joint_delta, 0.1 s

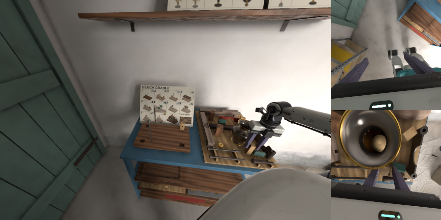R joints 101 112 -116 86 -93 74 21, 206 -673 71, 0 0 -100, -71 -70 0, 44. L joints 121 60 -87 129 -59 103 -107, 300 230 348, 0 0 -100, 0 -100 0, 128. Torso joints 356. Base. Head -33 35. Camera 144 -48 602, 69 -45 -58, -54 -84 0

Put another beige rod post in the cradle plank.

R499500500500500499500460 B500500500
